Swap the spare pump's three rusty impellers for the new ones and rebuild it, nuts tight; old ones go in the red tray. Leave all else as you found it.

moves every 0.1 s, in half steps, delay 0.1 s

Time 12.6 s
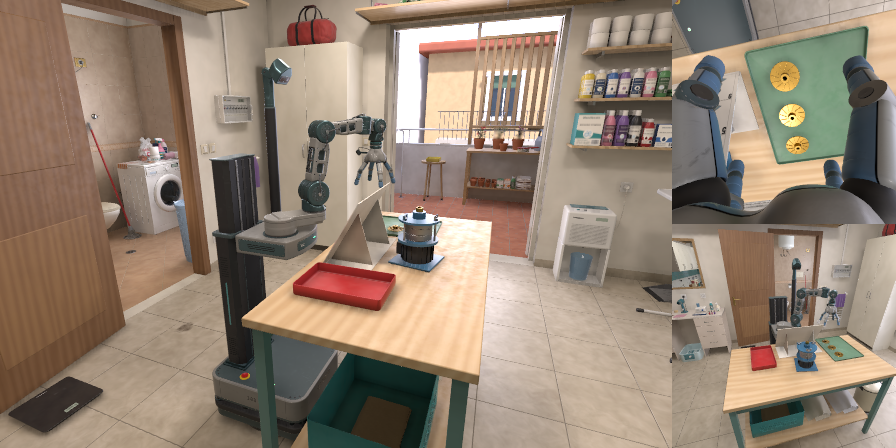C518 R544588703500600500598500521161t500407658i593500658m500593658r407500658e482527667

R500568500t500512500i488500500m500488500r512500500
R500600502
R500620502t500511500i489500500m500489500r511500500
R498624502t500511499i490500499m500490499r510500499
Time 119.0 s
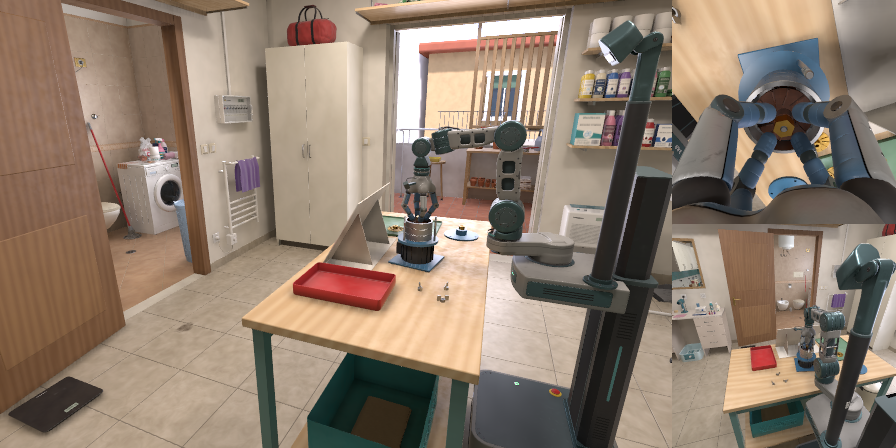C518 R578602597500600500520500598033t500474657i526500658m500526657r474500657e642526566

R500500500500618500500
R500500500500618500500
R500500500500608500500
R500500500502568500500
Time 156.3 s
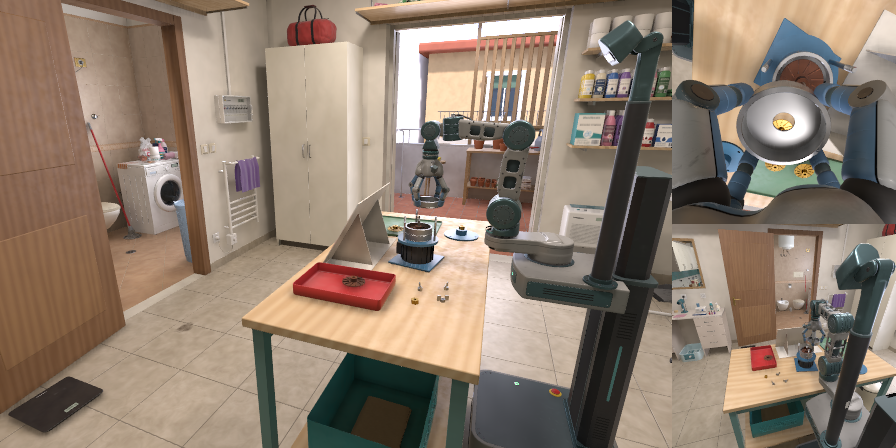C518 R588588604500600500433500574096t500443657i557500657m500557658r442500658e653526572

R593540565
R588552562
R579568558
R571582552
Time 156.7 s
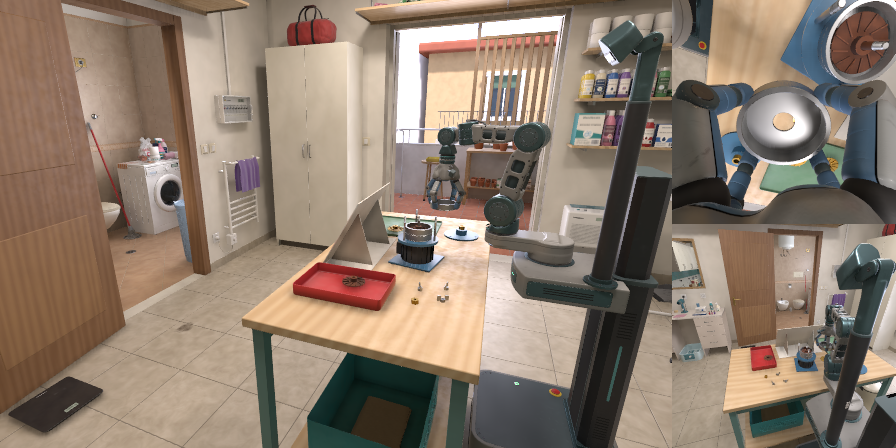C518 R608596618499600500433500574096t500443657i557500657m500557658r442500658e663527571

R559596542
R549604534
R534610525
R524610517
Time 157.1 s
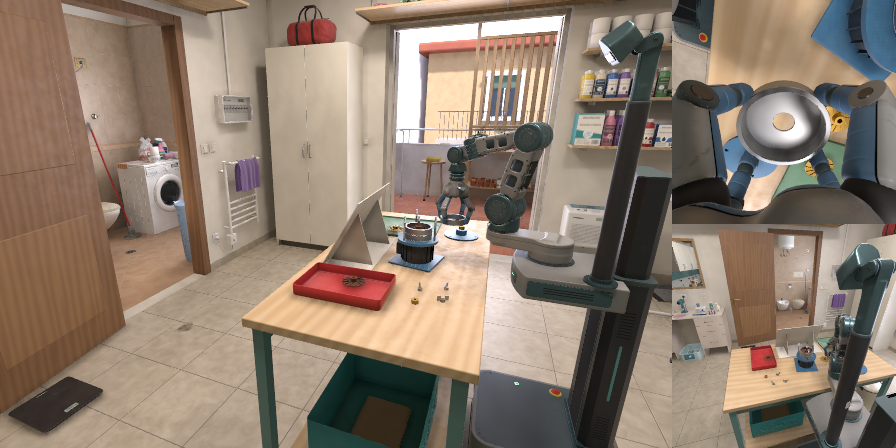C518 R621616628500600500433500574096t500443657i557500657m500557658r442500658e664527575

R512594510e456492543
R505574503e436494525
R500560498e436498516
R500550498e451502519
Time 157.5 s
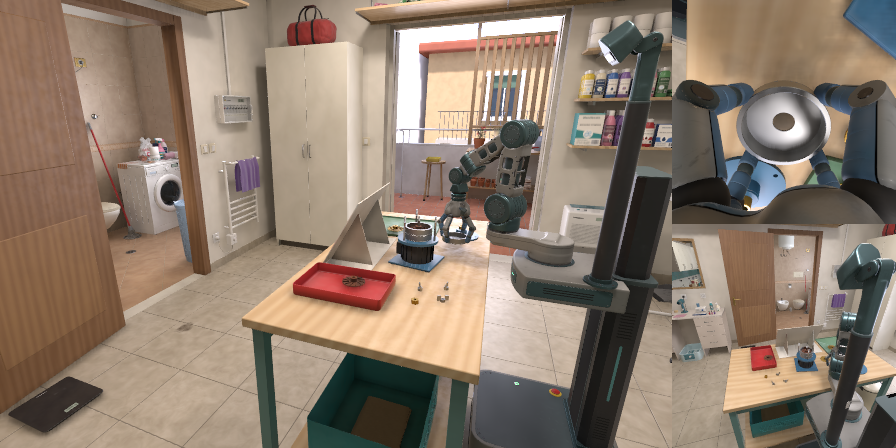C518 R624636630500600499433500574096t500443657i557500657m500557658r442500658e655526584

R502534500e471504517
R500514500e487502507
R500502498
hold
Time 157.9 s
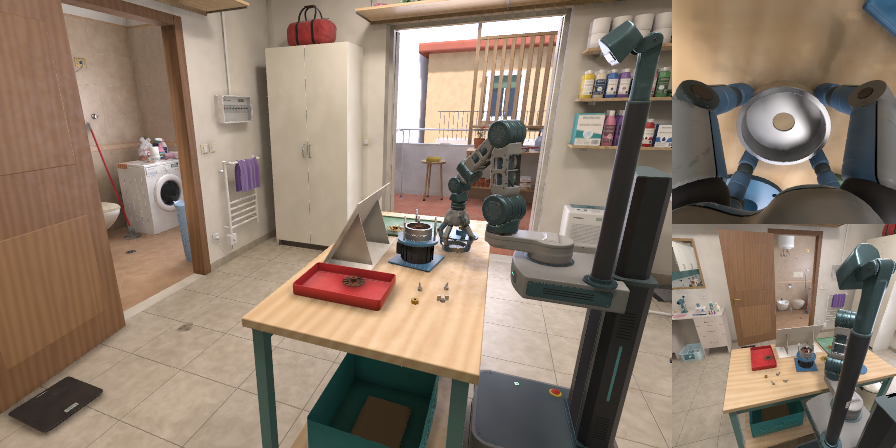C518 R625644630500600500433500574096t500443657i557500657m500557658r442500658e648526587

hold
R500500500t500513499i479500497m500480497r521500497
Rt500501500i498500500m500498500r502500500
Rt500498500i502500500m500502500r498500500
Rt500496500i504500500m500504500r496500500
Rt500491500i509500500m500509500r491500500
Rt500491500i510500500m500510500r490500500
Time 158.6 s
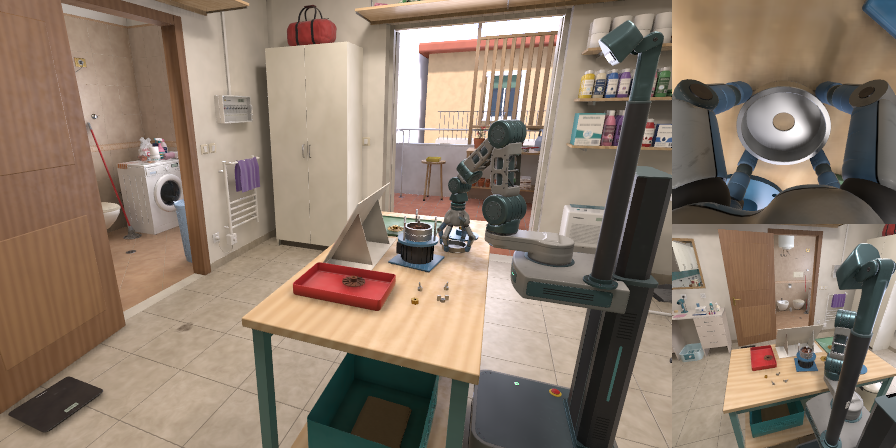C518 R625644630500600500433500574101t500440657i560500657m500560658r440500658e648526587

Rt500494500i506500500m500506500r494500500
Rt500499500r498500500
R500492500
R500474500e503500477
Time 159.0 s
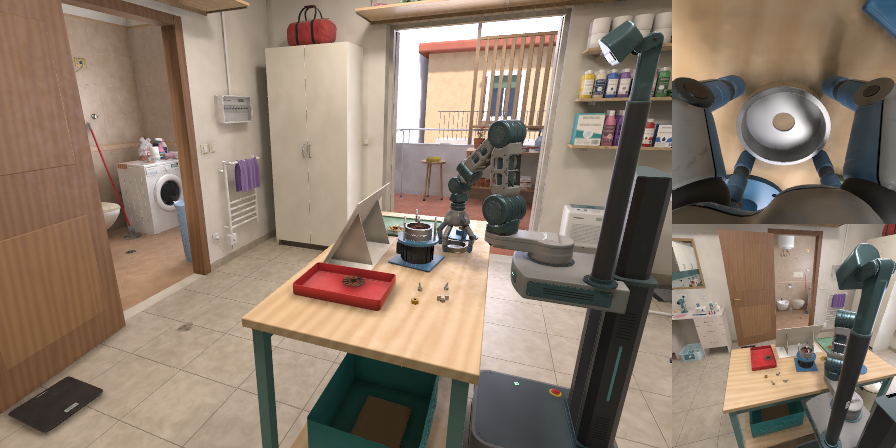C518 R625644630500600500433500574117t500432657i568500657m500568658r432500658e648526587

R500450500e504498454
R498424498e510500436
R495402497e517502431
R490390492
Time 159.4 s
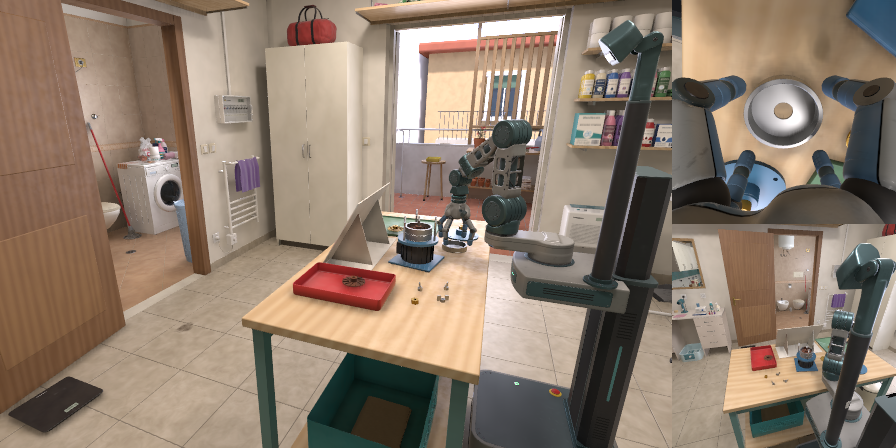C518 R624634630500600500433499574117t500432657i568500657m500568658r432500658e649525578

R480386486
R466390477
R454398469
R442408460
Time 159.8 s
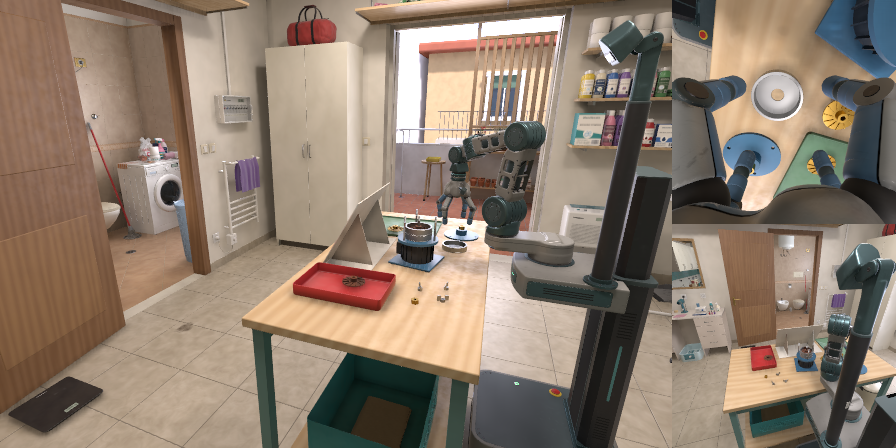C518 R620610627500600501433499574117t500433657i568500657m500568658r432500658e654526565

R429422450
R417442441
R409462434498500500500
R405482431
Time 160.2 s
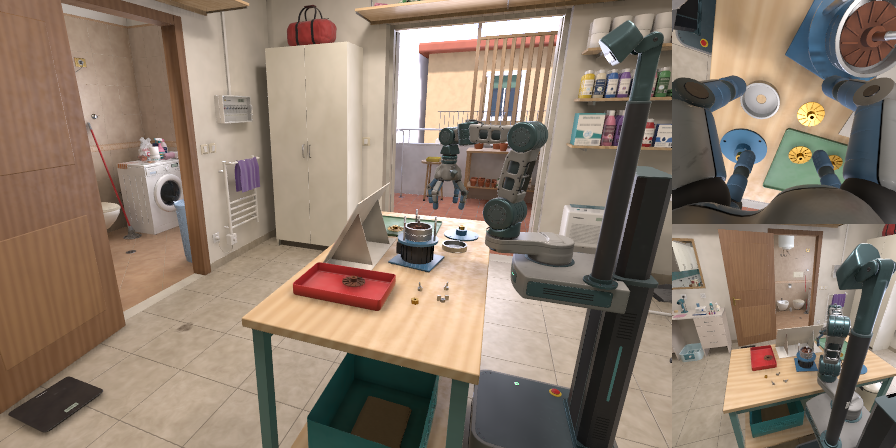C518 R606594617500600501433499574117t500432657i568500657m500568658r432500658e654526562

R405496433
R412508438
R424514445
R441518458
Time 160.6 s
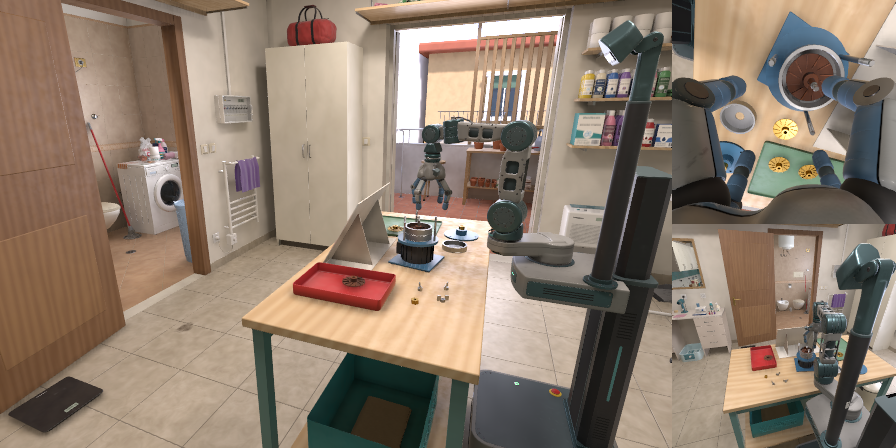C518 R585592602501600500433500574117t500433657i568500657m500568658r432500658e645526563

R461514472
R480508486
hold
hold
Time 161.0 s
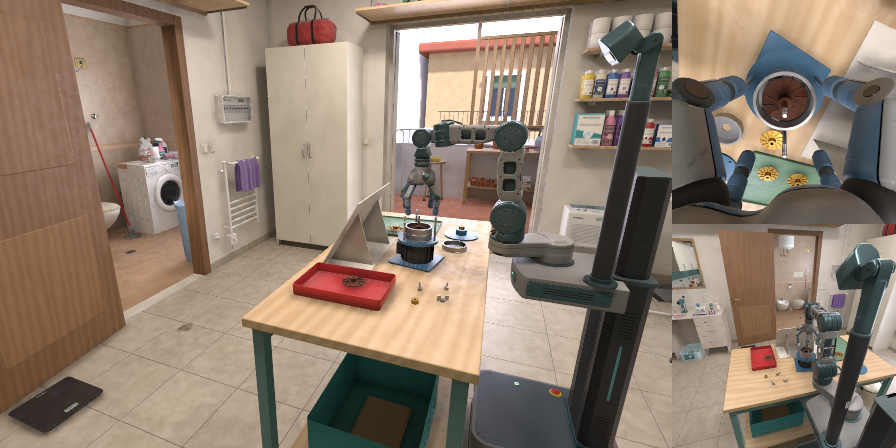C518 R578594596500600500433500574117t500432657i568500657m500568658r432500658e642526563

hold
R500504502t500511500i489500500m500490500r510500500
R500506502t500512500i488500500m500489500r511500500
R500508500t500512500i488500500m500489500r511500500
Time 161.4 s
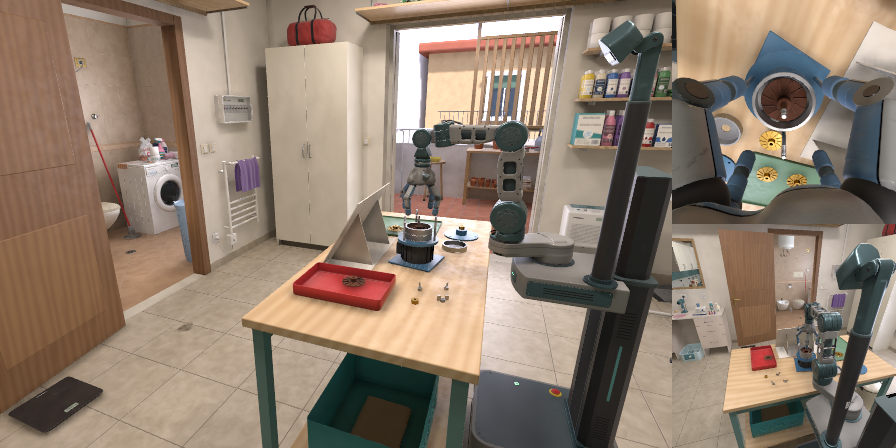C518 R578595596500600500433500574113t500434657i566500657m500566658r433500658e642526563

R500510500t500512500i488500500m500489500r512500500
R500512500t500512500i488500500m500488500r512500500
R500514500t500512500i488500500m500488500r512500500
R500516500t500512500i488500500m500488500r512500500
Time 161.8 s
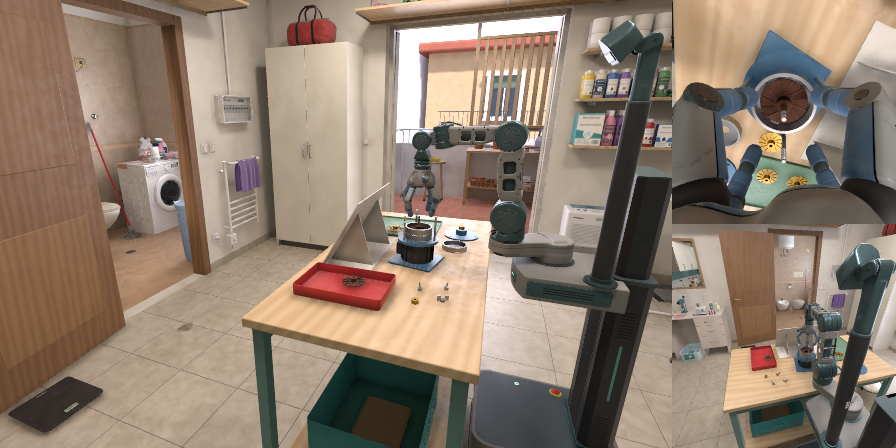C518 R578597597500600500433500574083t500451657i551500658m500552658r448500658e642526563

R500516500t500512500i488500500m500487500r513500500
R500516500t500512500i488500500m500487500r513500500
R500518500t500512500i488500500m500487500r513500500
R500516500t500505500i488500500m500487500r513500500
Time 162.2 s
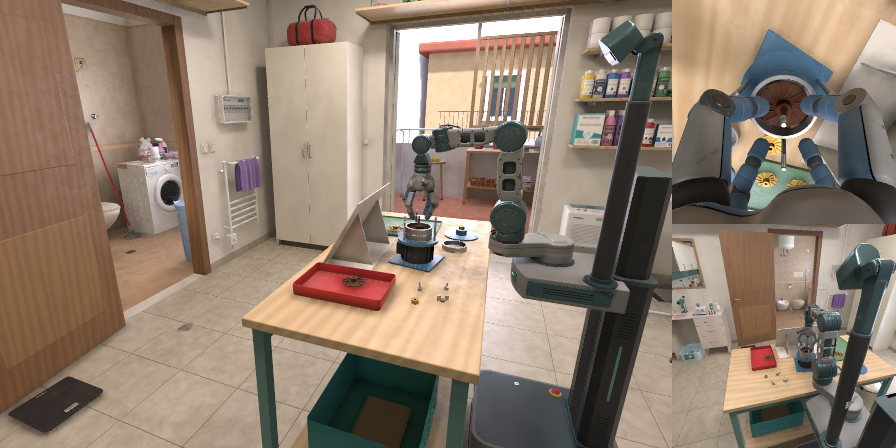C518 R578600597500600500433500574053t500466658i537500658m500538658r462500658e641526563

R500514500t500505500i495500500m500494500r506500500
R500514500t500503500i495500500m500495500r505500500
R500514502t500507498i493500497m500492497r508500497
R500512502t500501499i499500499m500498499r502500499
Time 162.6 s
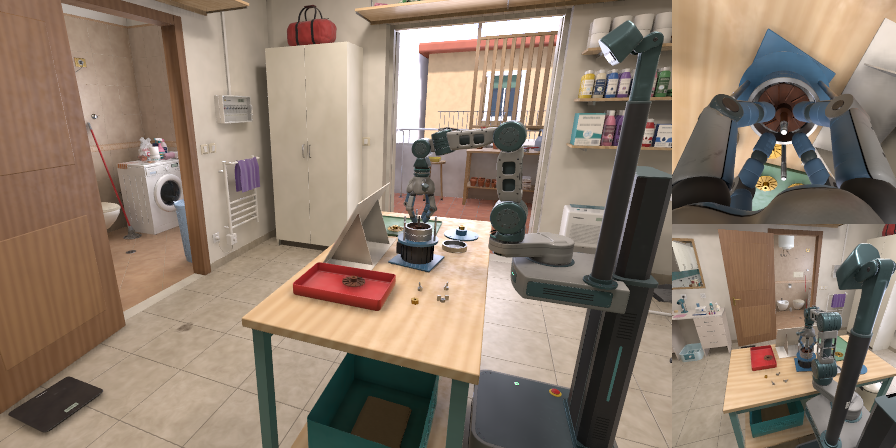C518 R578604596500600500433500574035t500473658i528500658m500527658r473500658e641526563

R500512500t500500501i499500500
R500510500t500498501m500502501r498500501
R500512500
R500522500
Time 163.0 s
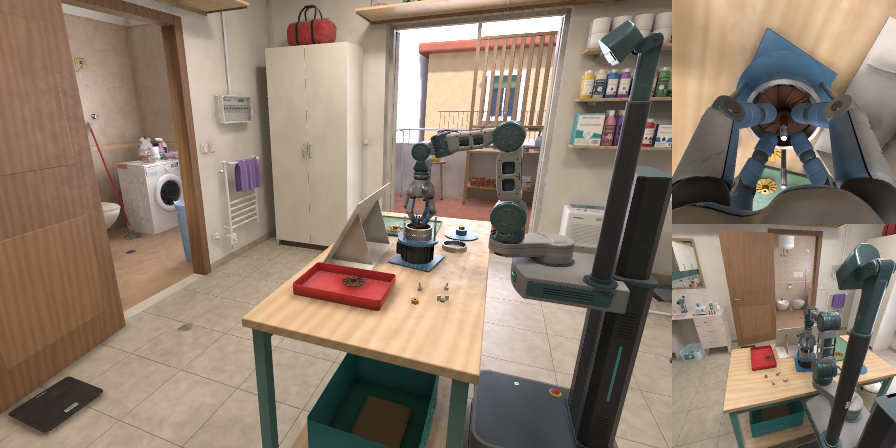C518 R578606597500600500433500574031t500475658i525500657m500525657r475500657e640526564

R500530500
R500522500
R500508500
hold
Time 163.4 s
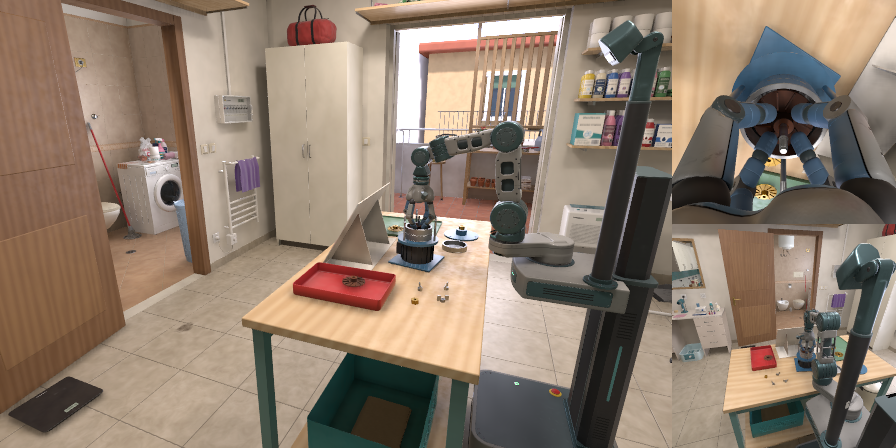C518 R578611597500600500433500574031t500475657i525500657m500525657r475500657e639526564

hold
Rt500504500i496500500m500495500r505500500
hold
Rt500504500i496500500
Rt500504500i496500500m500495500r505500500
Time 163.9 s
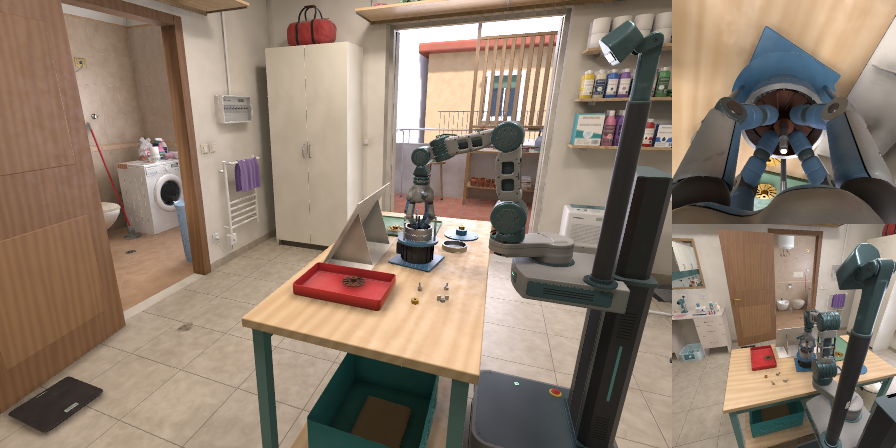C518 R578611597500600500433500574024t500478657i522500657m500521657r478500657e639526564

R500504500t500504500i496500500m500495500r505500500
Rt500502500i496500500r505500500
Ri499500499m500498499r501500499
Rt500506497i491500495m500491495r509500495
Rt500511494i483500491m500483491r516500491
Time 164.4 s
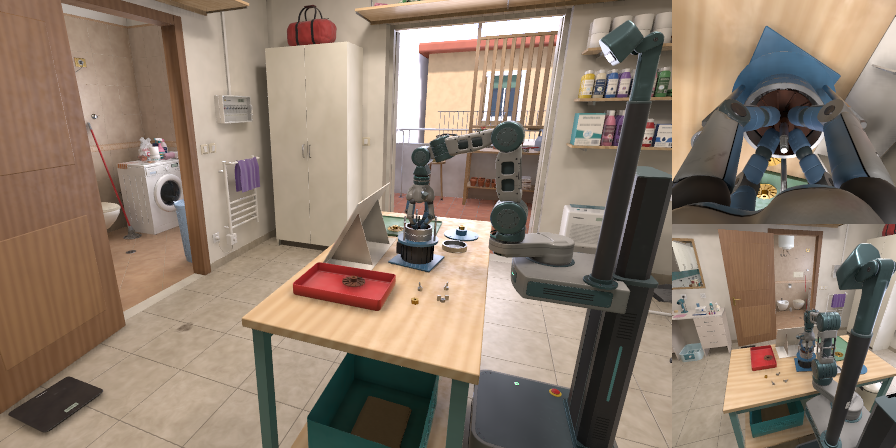C518 R578611597500600500433500574020t500480658i520500658m500519658r481500658e639526564

Rt500514493i479500489m500479488r521500489
R500496500r520500489
R500482500
R500456500
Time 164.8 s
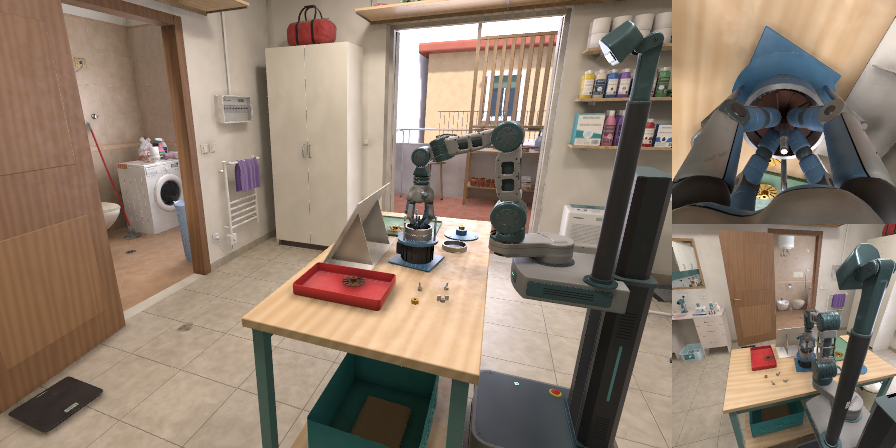C518 R578611597500600500433500574017t500482657i518500657m500518657r483500657e639526564

R500432500
R500422500
R500424500
R498438492
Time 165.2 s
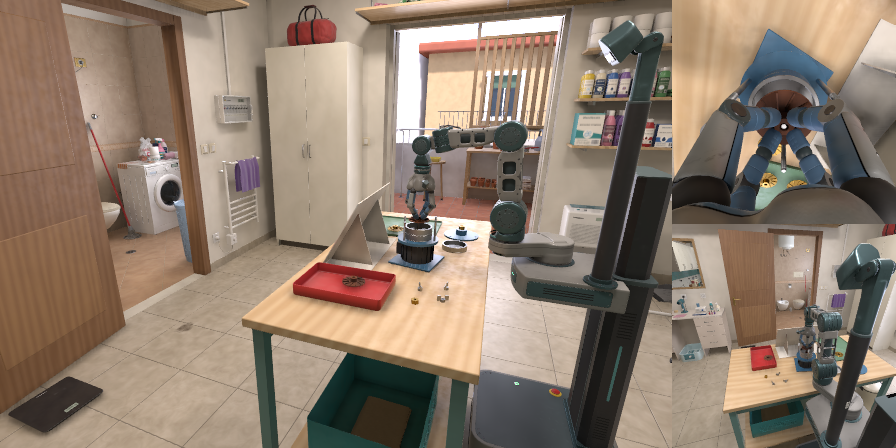C518 R578598597500600500433500574017t500482657i518500657m500518657r483500657e642526563

R494456481
R485476458
R476494430
R467506407
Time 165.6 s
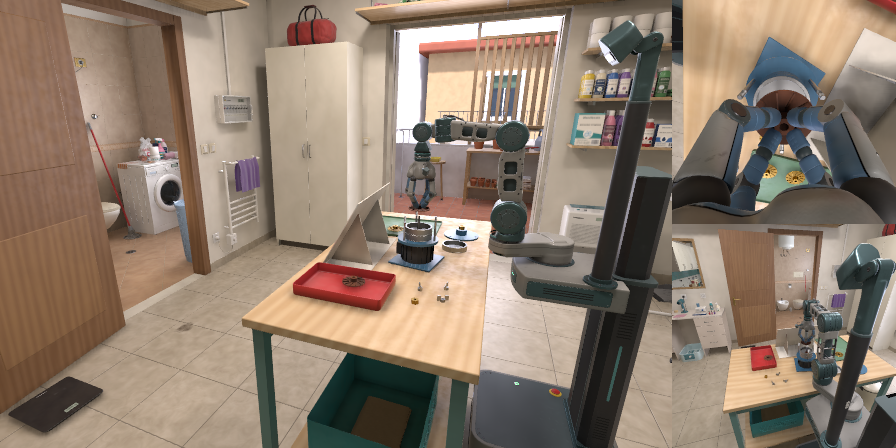C518 R576589592500600500433500574017t500482657i518500657m500518657r483500657e642526562

R458516395
R451524390
R445528391
R442532396
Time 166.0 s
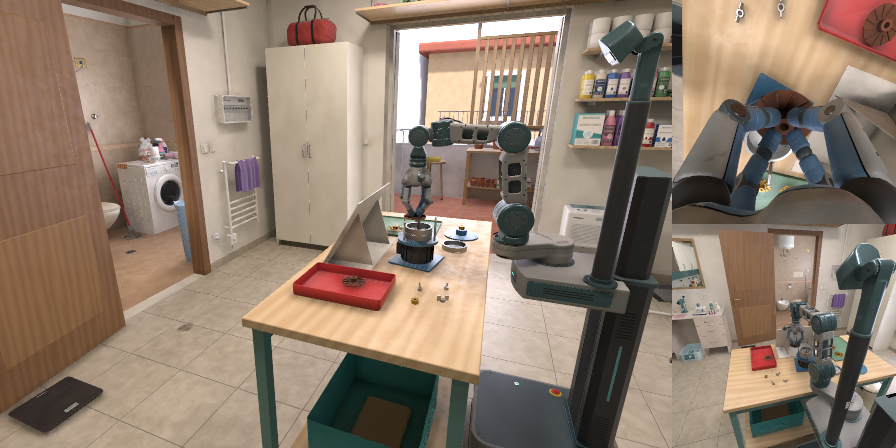C518 R568592571500600500433500574017t500482657i518500657m500518657r483500657e638526556

R438534399
R435536402
R429538405
R426542410
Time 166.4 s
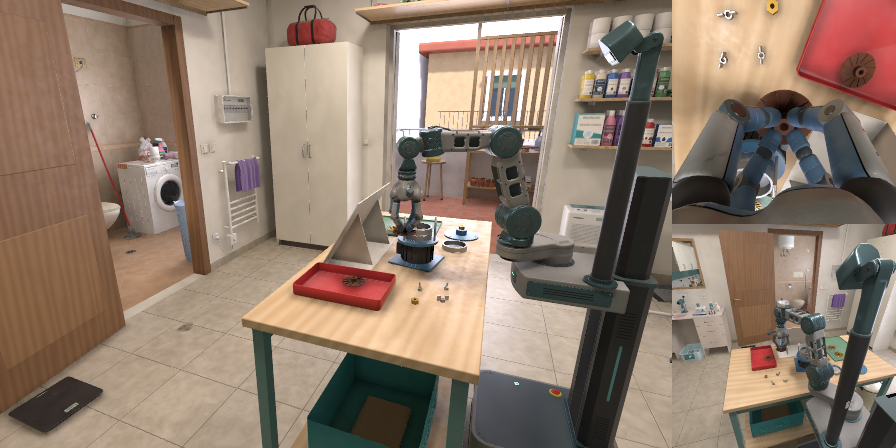C518 R555599549501600500433500574017t500482657i518500657m500518657r483500657e626529549

R423544413
R422544417
R419546424
R426546435
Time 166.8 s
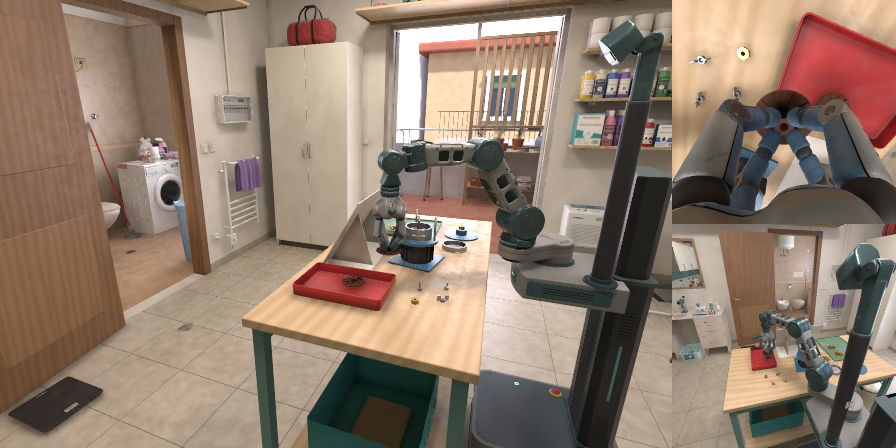C518 R537609527501600501433500574017t500482657i518500657m500518657r483500657e605543539

R437544449
R456542467
R477544487
R489534498
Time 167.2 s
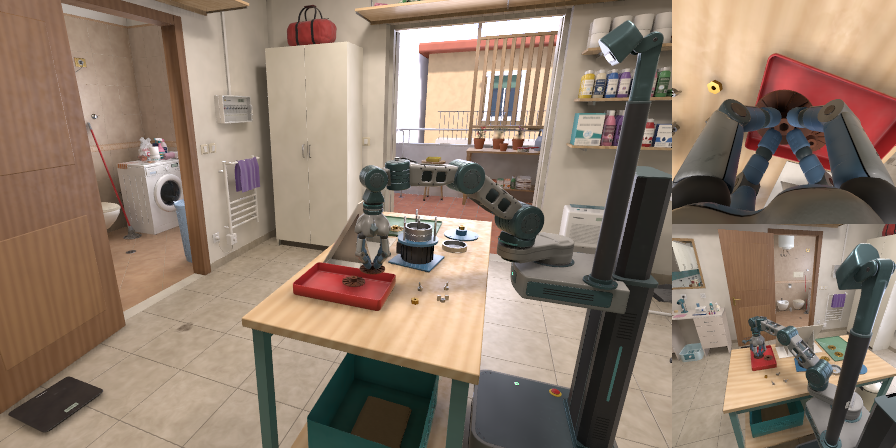C518 R526618517501600501433500574017t500482657i518500657m500518657r483500657e596555534

R498514502
R500502502
hold
hold
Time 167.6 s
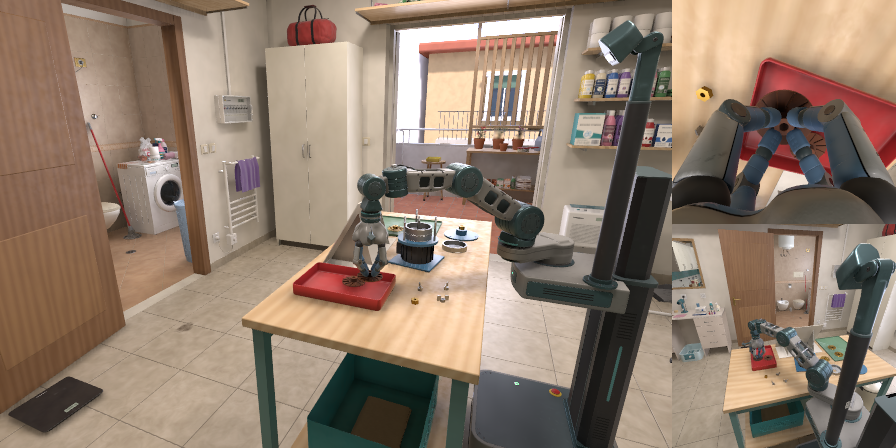C518 R525623517500600500433500574017t500482657i518500657m500518657r483500657e595556534

R498518500
R498538500
R498562500
R500572500
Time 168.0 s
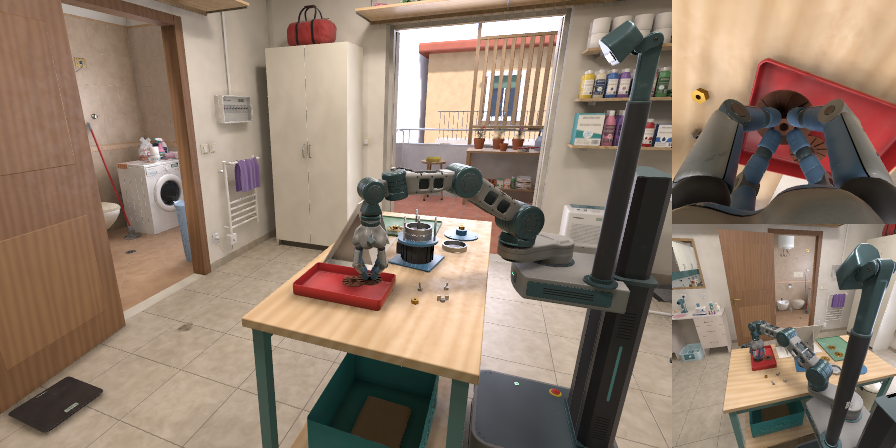C518 R525627517500600500433500574017t500482657i518500657m500518657r483500657e595557534

R502566500
R500546500
R500522500
hold
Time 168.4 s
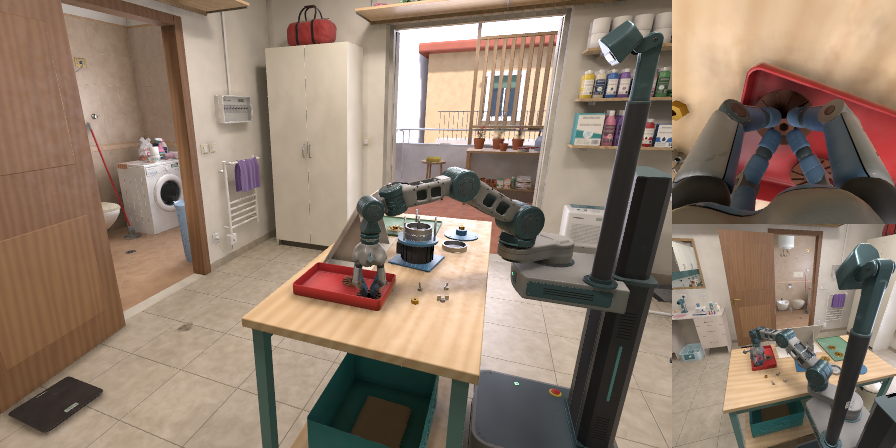C518 R525640517500600500433500574017t500482657i518500657m500518657r483500657e593560534

hold
R500502500t500509495i485500492m500485492r514500492
Rt500503499i495500498m500495498r505500498
Rt500499500i501500500m500501500r499500500
Rt500497500i503500500m500503500r497500500
Rt500496500i504500500m500504500r496500500
hold
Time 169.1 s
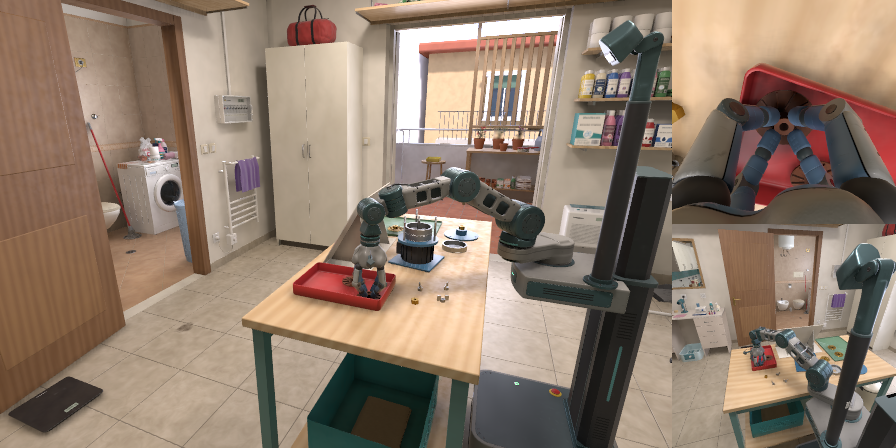C518 R525641517500600500433500574021t500480657i520500657m500520657r480500657e593560534

Rt500497500i503500500m500503500r497500500
Rm500503500
R500498502i502500500r498500500
R500480502i502500500
R500454502i501500500r498500500
R506422509t500499501r499500501e517476502
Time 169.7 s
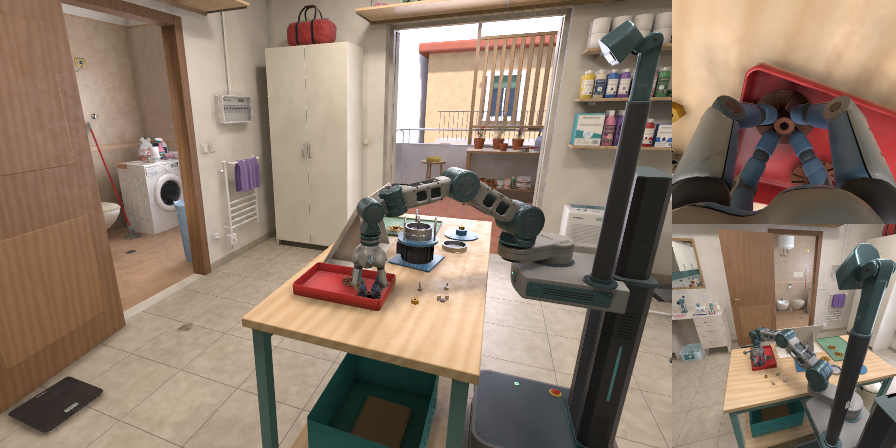C518 R525640517500600500433500574028t500476657i524500657m500523657r477500657e593559534

R515402521i500500501m500501501r499500501e525462509
R530394540i501500501r499500501e536444523
R541398563e544436533
R551412579e554434539
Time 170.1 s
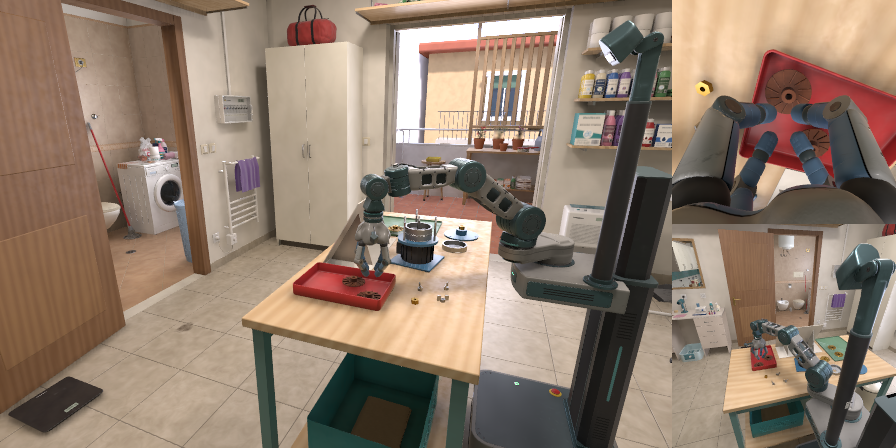C518 R528621521499600500433500574030t500475657i525500657m500524657r476500657e599551536

R559426587e561438542
R565440596e565444543
R568450602e567452542
R570458603e566460540
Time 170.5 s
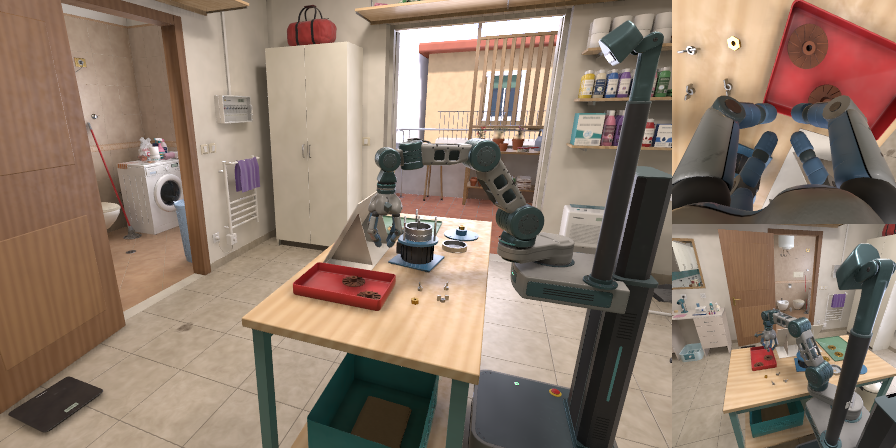C518 R539604539499600500433499574031t500475657i525500657m500525658r475500658e612537545

R571466605e564466539
R573472607e561472535
R574478609e556478532
R574484609
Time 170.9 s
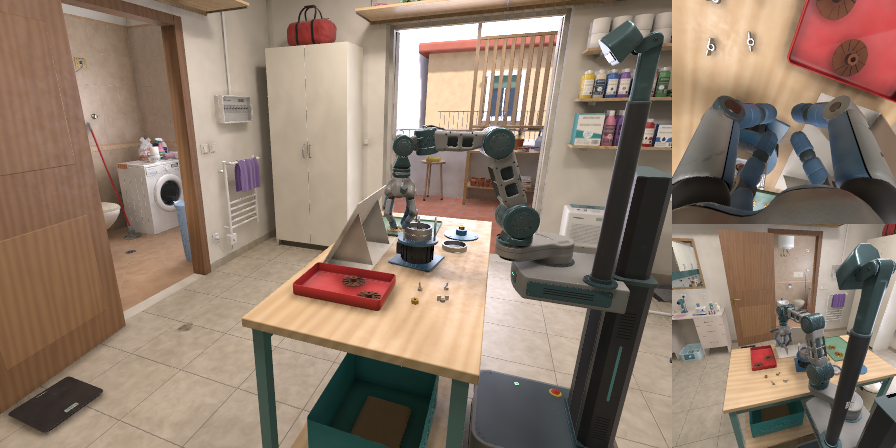C518 R554596561499600500433499574031t500475657i525500657m500525658r475500658e627529553

R572488609
R568492604
R562496595
R552502576
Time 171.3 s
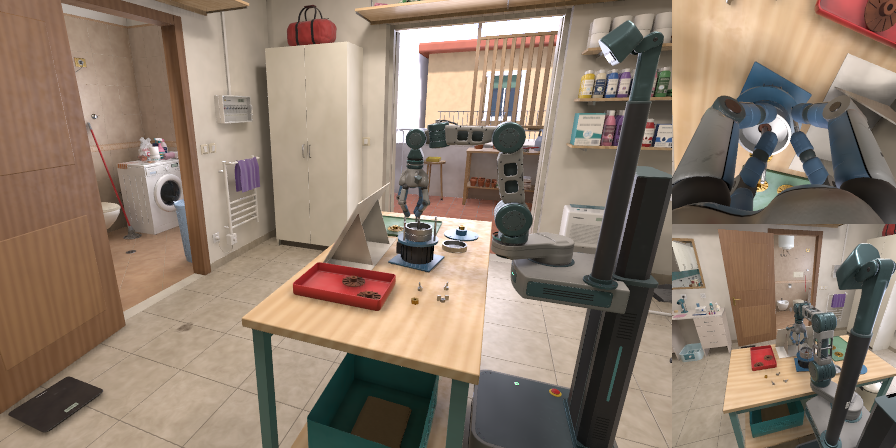C518 R571593586499600500433500574031t500475657i525500657m500525658r475500658e640526561

R537506557
R522506532
hold
hold
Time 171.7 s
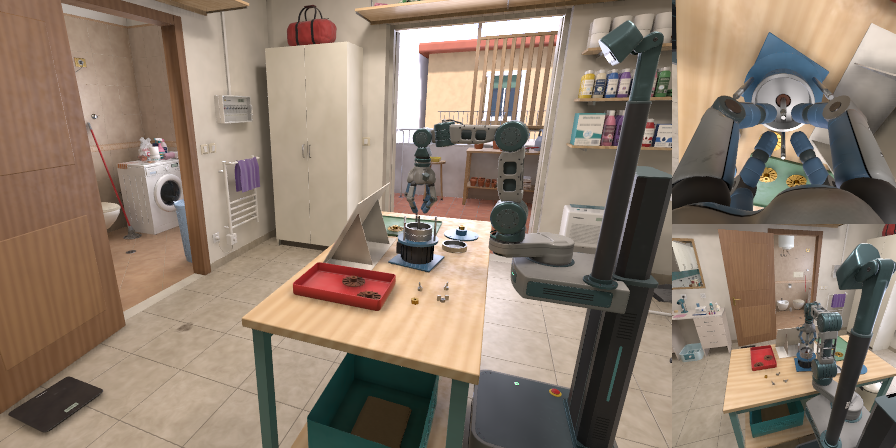C518 R578594596499600500433500574031t500475657i525500657m500525658r475500658e642526563

hold
hold
R500506500t500494500i506500500m500506500r494500500
R500514500t500482500i518500500m500518500r482500500
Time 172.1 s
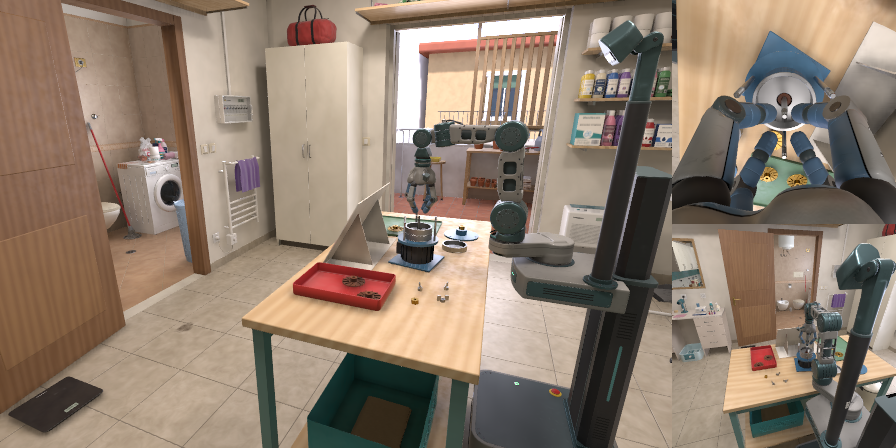C518 R578594596500600500433500574031t500475657i525500657m500525658r475500658e642526563

R500522502t500471500i529500500m500529500r471500500
R500524502t500465500i536500500m500536500r464500500
R498528500t500473500i528500500m500528500r471500500
R498528500m500518499r482500499
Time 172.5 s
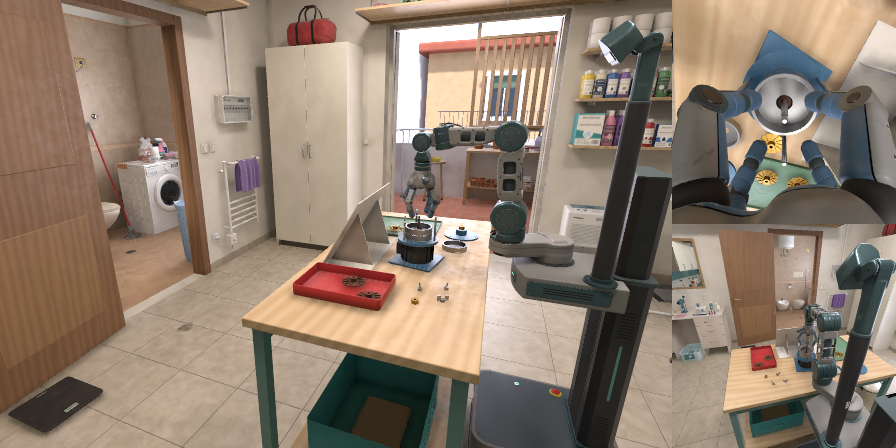C518 R578598597500600500433500574084t500448658i550500658m500550658r450500658e641526563

R500528500500502500500m500508499
R500526500
R500522500
R500520500
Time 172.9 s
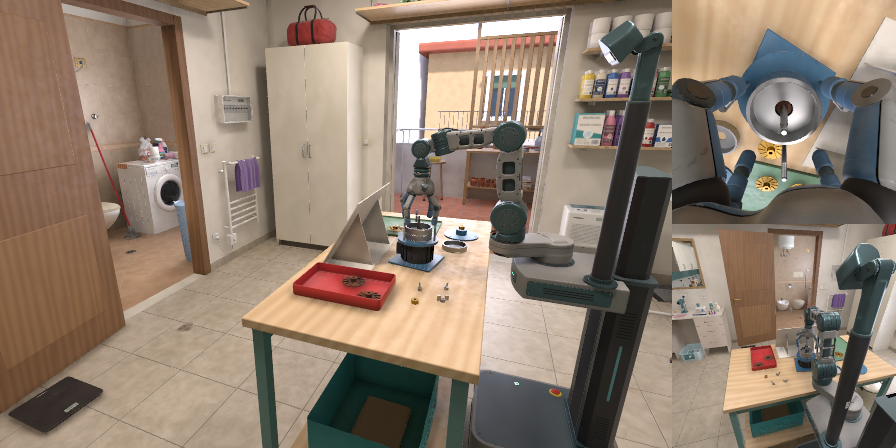C518 R578605596500600500434500575116t500432658i567500658m500567657r433500657e640526563

R500524500
R500530500
R500530500
R502524502
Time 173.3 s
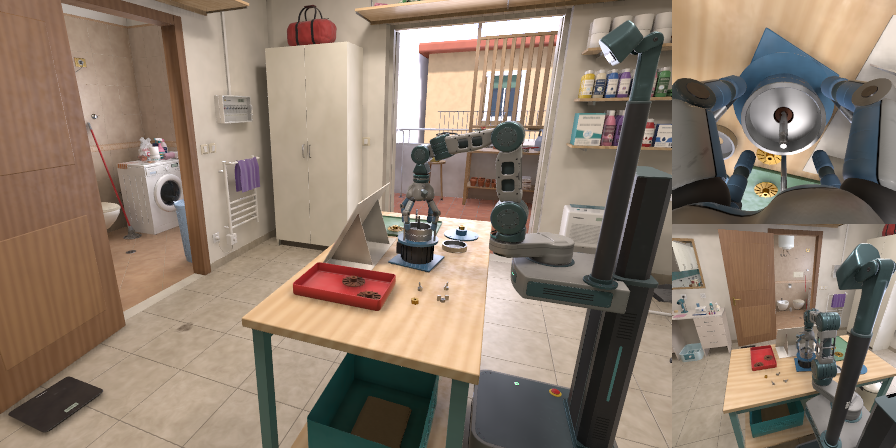C518 R578610596500600500434500575117t500432658i567500658m500568657r432500657e639526564

R500512502
R500504500
hold
hold
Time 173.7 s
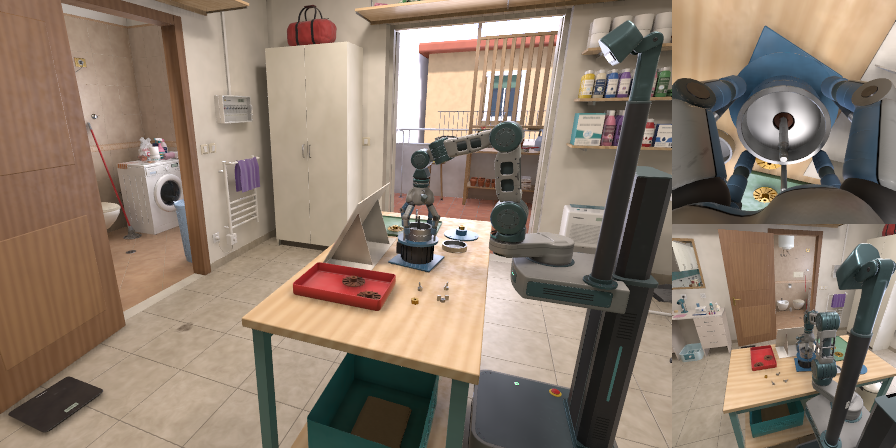C518 R578613597500600500434500575117t500432658i567500658m500568657r432500657e638526564

Rt500504499i496500499m500495500r506500500
hold
Rt500504500i496500500m500495500
Rt500506500i495500500m500495500r505500500
Ri495500500m500495500r505500500
